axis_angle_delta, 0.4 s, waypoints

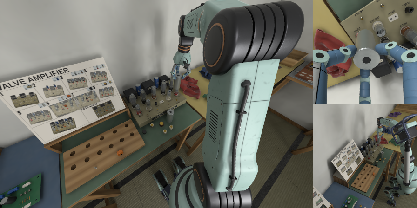R 433 -230 250, -1 1 -100, 85 53 -1, 36, tips 0 -23 145, 24 14 145, -23 14 146. Base. Camera 43 170 629, 55 -34 -77, -52 -85 0

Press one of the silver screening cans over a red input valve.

position: 1.7 -3.0 -1.3; rotation: -0.23 -0.38 -0.89 1.1; gripper: 2.1; thumb: 0.0 2.8 -1.6; index: -3.6 -2.0 -2.5; middle: 3.6 -2.1 -2.6
base: 0.0 0.0 0.0
